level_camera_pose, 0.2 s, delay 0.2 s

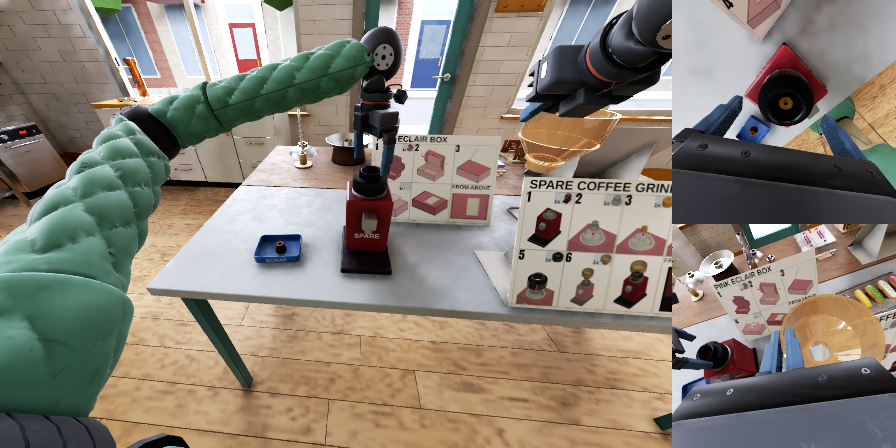R 334 79 416, 15 60 79, 98 0 -19, 7. L 86 209 539, 1 100 2, 44 1 -90, 109. Camera 478, 0 60 80, 100 0 0
R584520354515560579598500481007 L521552385501600502544501410109

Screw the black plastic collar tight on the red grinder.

R572520358511560579599500487000 L509546388509598519562509422110
